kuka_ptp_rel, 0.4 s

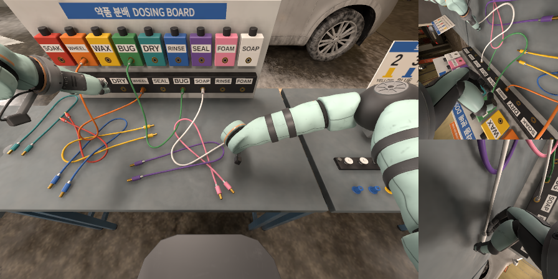R joints 92 41 -101 108 61 -98 71, 537 -139 850, 37 -71 -60, 75 61 -27, 24, tips 13 11 105, 16 47 92, 4 49 105. L joints 72 101 -51 130 88 -57 -17, 500 302 1075, 69 41 -60, -31 91 27, 0, tips 15 -31 91, 15 -47 92, 5 -36 63. Torso joints 217. Base. Head 0 45. Camera 155 1 1329, 59 0 -81, 0 -100 0

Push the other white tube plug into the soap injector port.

R: PTP_REL {A1 -0.36, A2 0.03, A3 -0.14, A4 -0.24, A5 -0.57, A6 0.36, A7 -0.11}
R: GRIP(24.8)
